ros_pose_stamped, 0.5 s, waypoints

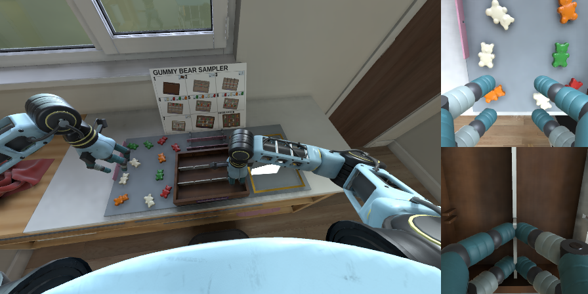R 347 -89 43, 0 0 -100, 100 1 0, 0, tips 19 -6 130, 19 7 130, -19 7 130, -19 -6 130. L 389 308 158, 0 0 -100, 0 -100 0, 35, tips 19 26 131, 19 -26 131, -19 -26 131, -19 26 131. Base. Camera 124 -7 593, 56 -6 -83, -11 -99 0
right_pose: {position: {x: 0.3471, y: -0.0893, z: 0.0429}, orientation: {x: 0.704, y: 0.710, z: 0.003, w: 0.000}}
right_gripper: {position: 0.0000}
right_thumb: {thumb_x: 0.0188, thumb_y: -0.0059, thumb_z: 0.1297}
right_index: {index_x: 0.0186, index_y: 0.0069, index_z: 0.1304}
right_middle: {middle_x: -0.0186, middle_y: 0.0071, middle_z: 0.1299}
right_ring: {ring_x: -0.0186, ring_y: -0.0057, ring_z: 0.1304}
left_pose: {position: {x: 0.3887, y: 0.3080, z: 0.1577}, orientation: {x: 1.000, y: 0.000, z: -0.001, w: 0.001}}
left_gripper: {position: 0.0348}
left_thumb: {thumb_x: 0.0186, thumb_y: 0.0255, thumb_z: 0.1310}
left_index: {index_x: 0.0186, index_y: -0.0255, index_z: 0.1313}
left_middle: {middle_x: -0.0186, middle_y: -0.0255, middle_z: 0.1313}
left_ring: {ring_x: -0.0186, ring_y: 0.0255, ring_z: 0.1313}
base: {forward: 0.0000, left: 0.0000, turn_left: 0.000}

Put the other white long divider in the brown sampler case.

right_pose: {position: {x: 0.3470, y: -0.0894, z: 0.0425}, orientation: {x: 0.704, y: 0.710, z: 0.003, w: 0.000}}
right_gripper: {position: 0.0063}
right_thumb: {thumb_x: 0.0188, thumb_y: -0.0103, thumb_z: 0.1298}
right_index: {index_x: 0.0186, index_y: 0.0118, index_z: 0.1306}
right_middle: {middle_x: -0.0186, middle_y: 0.0120, middle_z: 0.1301}
right_ring: {ring_x: -0.0186, ring_y: -0.0111, ring_z: 0.1305}
left_pose: {position: {x: 0.3887, y: 0.3079, z: 0.1578}, orientation: {x: 1.000, y: 0.000, z: -0.001, w: 0.001}}
left_gripper: {position: 0.0349}
left_thumb: {thumb_x: 0.0186, thumb_y: 0.0257, thumb_z: 0.1311}
left_index: {index_x: 0.0186, index_y: -0.0259, index_z: 0.1306}
left_middle: {middle_x: -0.0186, middle_y: -0.0259, middle_z: 0.1306}
left_ring: {ring_x: -0.0186, ring_y: 0.0259, ring_z: 0.1306}
base: {forward: -0.0002, left: -0.0002, turn_left: 0.000}
